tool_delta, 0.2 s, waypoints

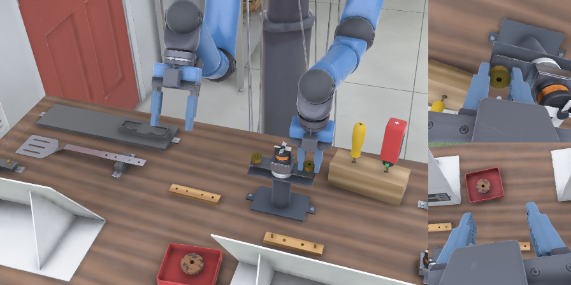R -126 689 905, -16 82 -54, -97 -3 25, 66. L 183 855 937, 0 100 0, -96 0 28, 27. Base. Camera 1009, -3 64 77, 100 5 0

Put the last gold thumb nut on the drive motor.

R500500500 L500500503500500500492 B500500500
